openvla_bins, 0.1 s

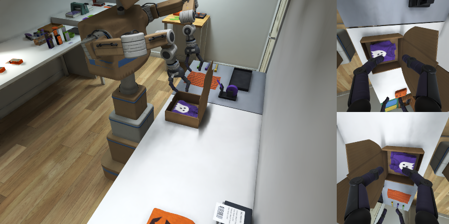R 71 -121 1203, 29 72 63, -89 -4 45, 43, tips 0 -30 146, 0 29 147. L 165 -269 1381, 19 87 45, 90 2 -43, 42, tips 0 30 146, 0 -29 147. Base. Camera 947, 0 -76 -64

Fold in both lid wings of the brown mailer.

133 128 120 123 127 130 84 128 128 128 128 128 128 136 123 126 133 128 125 86 128 128 128 128 128 128 128 128 128
